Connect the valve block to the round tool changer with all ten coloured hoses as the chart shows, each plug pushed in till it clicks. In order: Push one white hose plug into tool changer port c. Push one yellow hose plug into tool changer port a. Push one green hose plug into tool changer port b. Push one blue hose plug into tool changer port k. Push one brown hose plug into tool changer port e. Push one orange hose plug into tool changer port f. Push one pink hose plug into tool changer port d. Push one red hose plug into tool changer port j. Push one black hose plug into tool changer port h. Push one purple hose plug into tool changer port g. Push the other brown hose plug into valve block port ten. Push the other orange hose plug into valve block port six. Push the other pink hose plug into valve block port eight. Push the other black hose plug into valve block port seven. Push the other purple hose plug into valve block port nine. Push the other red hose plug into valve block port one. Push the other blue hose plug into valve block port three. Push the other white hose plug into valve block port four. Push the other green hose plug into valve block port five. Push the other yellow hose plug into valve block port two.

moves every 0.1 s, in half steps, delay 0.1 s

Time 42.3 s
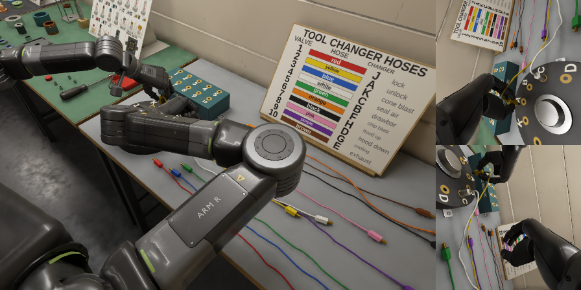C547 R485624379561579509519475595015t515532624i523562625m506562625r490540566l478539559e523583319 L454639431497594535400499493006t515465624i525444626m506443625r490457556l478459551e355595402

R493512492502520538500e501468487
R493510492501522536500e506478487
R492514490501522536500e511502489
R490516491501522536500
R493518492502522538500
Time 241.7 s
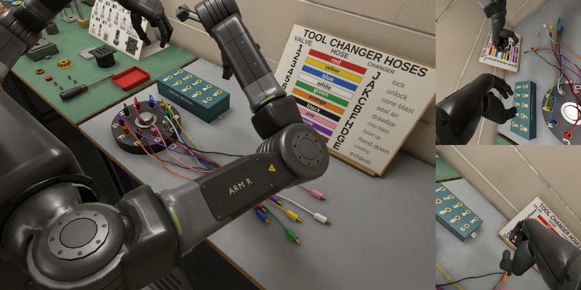C547 R513601409501600500553500585014t517526607i517568608m506543574r490540566l478539560e532589325 L458591434504598519401502511027t515474624i524432626m506433625r490460566l479461560e366584431

hold
hold
hold
hold
hold
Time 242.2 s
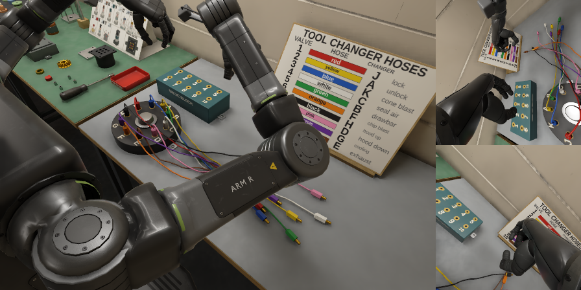C547 R513601409501600500553500585014t517526607i517568608m506543574r490540566l478539560e532589325 L458591434504598519401502512027t515474624i524432626m506433625r490460566l479461560e366583431

R507504497500496500500
R515512494500490500500
R530524488500482500500
R543536485500474500500
R557546481500466500500
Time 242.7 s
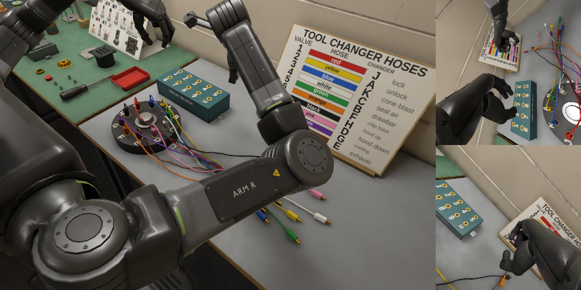C547 R518606408501600500543500590014t517526607i517568608m506543574r490540566l478539560e535592320 L458592435504598519401502512027t515474624i524432626m506433625r490460566l479461560e366584431

R564554481501462502500
R567558480501460502500
R567558480503458501500
R567558480502458499500
R565558480502458499500
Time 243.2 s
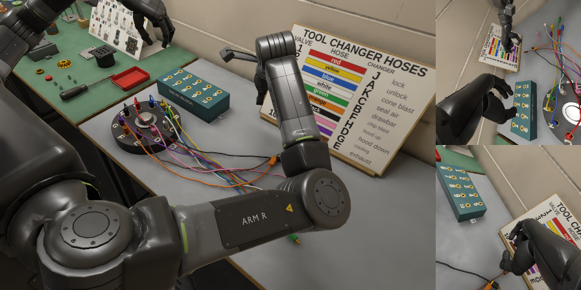C547 R535622403500600500507500600014t517526607i517568608m506543574r490540566l478539560e539600307 L458591434504598519401502512027t515474624i524432626m506433625r490460566l479461560e366584431

R565558480500458500500
R567556480500458500500
R567558480500458500500
R565558480500458500500
R566558482502458499500
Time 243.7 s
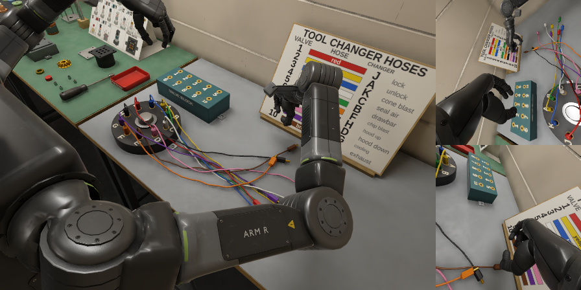C547 R550635399499600500475500597014t517526607i517568608m506543574r490540566l478539560e539604304 L458591434504598519401502512027t515474624i524432626m506433625r490460566l479461560e366584431

R564558483502460499500
R553560483500466500500
R538558487499474498500
R520550492499484498500
R507536497
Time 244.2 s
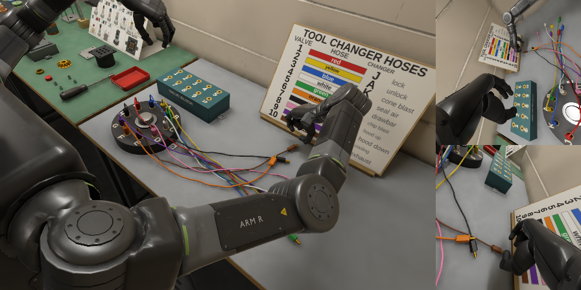C547 R562651396499600500451500587014t517526607i517568608m506543574r490540566l478539560e536604312 L458591435504598519401502512027t515474624i524432626m506433625r490460566l479461560e366584431

R499518498
hold
hold
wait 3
R498496501
hold
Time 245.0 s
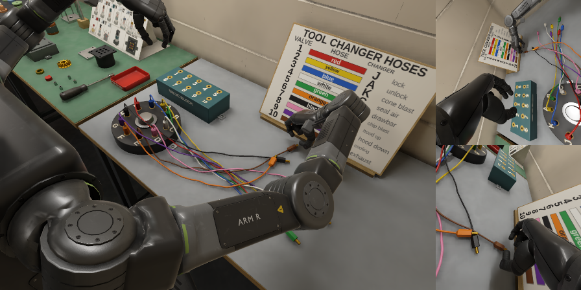C547 R562652396500600500451500587014t517526607i517568608m506543574r490540566l478539560e535605313 L458591435504598519401502512027t515474624i524432626m506433625r490460566l479461560e366584431

hold
hold
R497506499502498499500
R497516499502496499500
R498530501502492499500
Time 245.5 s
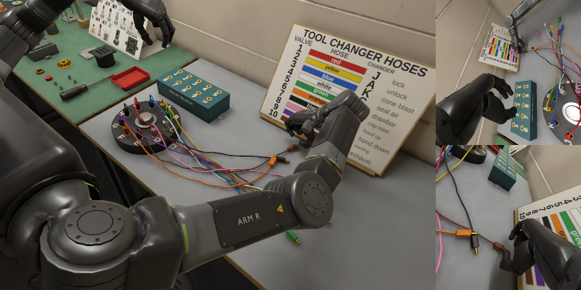C547 R562654396500600500450500586014t517526607i517568608m506543574r490540566l478539560e535606313 L458591434504598519401502512027t515474624i524432626m506433625r490460566l479461560e366584431

R497536503500488500500
R497536503500490500500
R498528501
R499522498
R499516496
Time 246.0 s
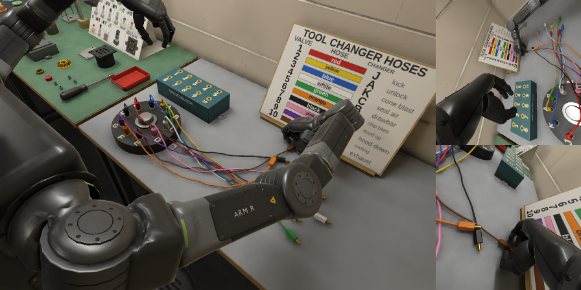C547 R562662397500600500445500583014t517526607i517568608m506543574r490540566l478539560e532606318 L458592435504598519401502512027t515474624i524432626m506433625r490460566l479461560e366584431

R499510496
hold
hold
Rt501503500i500497500
Rt500505500i500495500
hold
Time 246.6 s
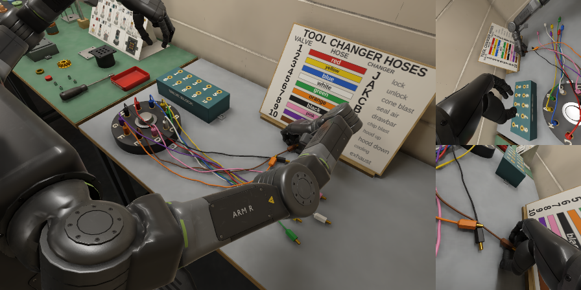C547 R562663397500600501445499583011t517528607i518565607m506543574r490540566l478539560e531607319 L458591435504598519401502512027t515474624i524432626m506433625r490460566l479461560e366584431

Rt500503500i500495501
Ri500495501
Rt501502500
Rt500499499i500499499
Rt501503497i501496497m500500498r500500498l501500498
